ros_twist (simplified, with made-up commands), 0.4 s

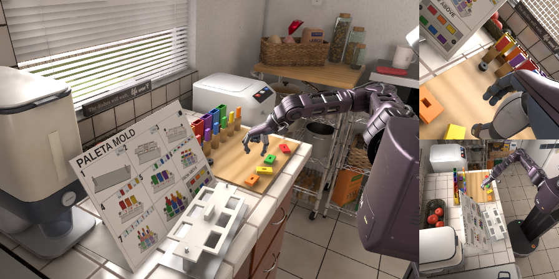R 388 -393 87, 0 0 -100, 99 -11 0, 37, tips 13 15 105, 20 64 106, 5 64 106, -8 34 55, -18 33 50. Base. Camera 292 556 643, 23 -85 -48, -96 -28 3

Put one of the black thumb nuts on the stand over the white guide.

twist: {linear: {x: 0.108, y: 0.006, z: -0.023}, angular: {x: 0.00, y: 0.00, z: -0.66}}
gripper: {position: 0.038}
thumb: {thumb_x: 0.000, thumb_y: 0.000, thumb_z: 0.000}
index: {index_x: 0.000, index_y: 0.000, index_z: 0.000}
middle: {middle_x: 0.000, middle_y: 0.000, middle_z: 0.000}
ring: {ring_x: 0.000, ring_y: 0.000, ring_z: 0.000}
little: {little_x: 0.000, little_y: 0.000, little_z: 0.000}
cmd_vel: {linear: {x: 0.000, y: 0.000}, angular: {z: 0.000}}
